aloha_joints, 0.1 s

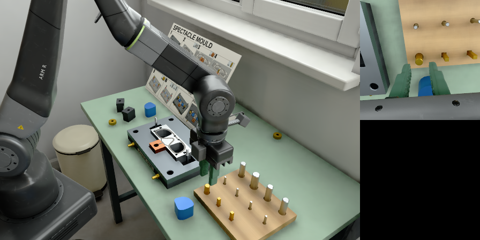R joints 47 36 93 0 51 -22, 329 -381 74, 0 0 -100, -41 -91 0, 28. Torso joints 355. Camera -166 -630 611, 69 47 -56, 56 -83 0
[0.815, 0.628, 1.626, -0.002, 0.885, -0.390, 0.25, 0.355]

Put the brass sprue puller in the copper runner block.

[0.812, 0.655, 1.637, -0.002, 0.848, -0.387, 0.25, 0.355]
